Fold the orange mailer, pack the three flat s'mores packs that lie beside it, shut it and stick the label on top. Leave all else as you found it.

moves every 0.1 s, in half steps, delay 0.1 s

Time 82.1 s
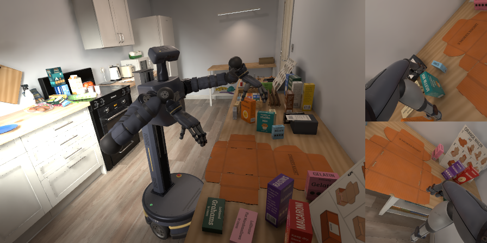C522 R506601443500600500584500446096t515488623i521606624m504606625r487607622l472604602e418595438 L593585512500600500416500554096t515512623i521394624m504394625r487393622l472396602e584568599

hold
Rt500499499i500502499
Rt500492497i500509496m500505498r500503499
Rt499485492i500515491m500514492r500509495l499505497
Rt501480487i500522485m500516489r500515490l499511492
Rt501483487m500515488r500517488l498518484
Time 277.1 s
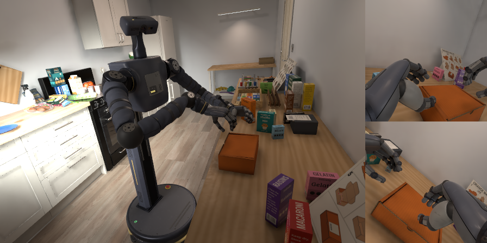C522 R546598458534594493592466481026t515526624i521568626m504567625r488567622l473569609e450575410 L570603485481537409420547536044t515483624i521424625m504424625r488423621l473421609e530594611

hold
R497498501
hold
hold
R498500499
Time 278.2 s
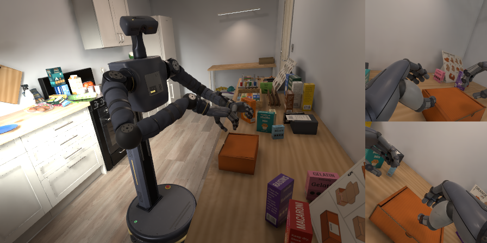C522 R551598458540592497591460489026t515526624i521567626m504567625r488568622l473569609e448575409 L572597492481537409420547536044t515483624i521424625m504424625r488423621l473421609e531588618

R547496499505470476500 L523432585
R547496499505470474500r500501500l500501500 L523434585
R547496499505470474500 L521434584
R546494501505470474500t500499500i500501500m500501500 L521436580e478420552
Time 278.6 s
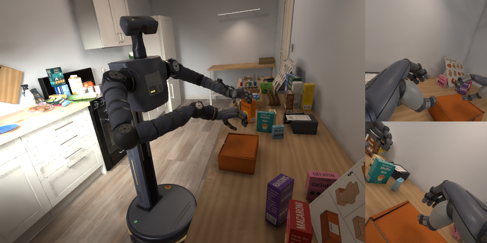C522 R561597459554583511583445507028t515526624i521568626m504568625r487569622l473570609e446575409 L577583511481537409420547536044t515483624i521424625m504424625r488423621l473421609e529571633

R545496503505472474500 L516446565e481434537
R546496501505472474500i500501500r500501500l499501500 L512464545
R544494500507472475500 L507482523
R544494500507472475500t500499500i500501500m500501500r500501500
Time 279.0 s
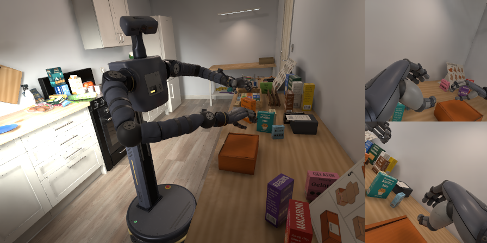C522 R571596460565571526568430522029t515525624i521569626m504569625r487569622l473571609e451572410 L580571526481537409420547536044t515483624i521424625m504424625r488423621l473421609e525556642

R543494502507472475500l500501500
R539492502509474476500 L500500500
R525494503506480483500
R513498501502488490500
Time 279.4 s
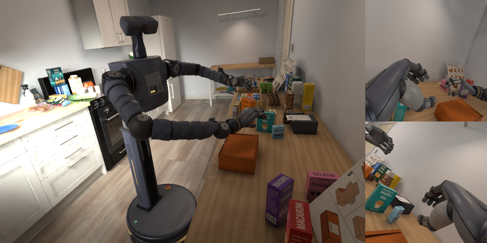C522 R581594460570557544549418529031t514524624i521570626m504570625r487570622l472572609e462568414 L581571526481537409420547536044t515483624i521424625m504424625r488423621l473421609e525555642

R504498500
hold
hold
hold
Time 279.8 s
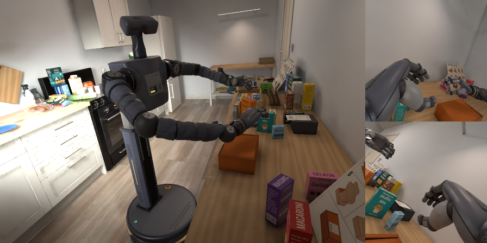C522 R583593461570553548543415531031t514524624i521570626m504570625r487570622l472572609e466568416 L581571526481537409420547536044t515483624i521424625m504424625r488423621l473421609e525555642

B503500504
B511500516
R502500501 B523501533
R508504502 L506504501 B534502549
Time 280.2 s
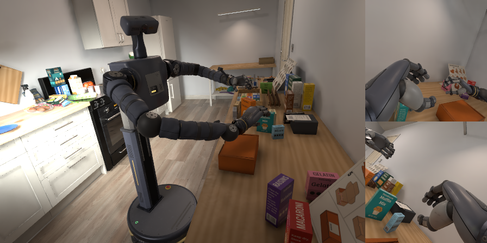C522 R585593463569553549543415532031t514524624i521570626m504570625r487570622l472572609e469568415 L581570528482537409419548535044t515483624i521424625m504424625r488423621l473421609e525555643

R512506503 B542502559
R507504503 L507504503 B547503564
B547503566
L497498501500498500500 B544503562
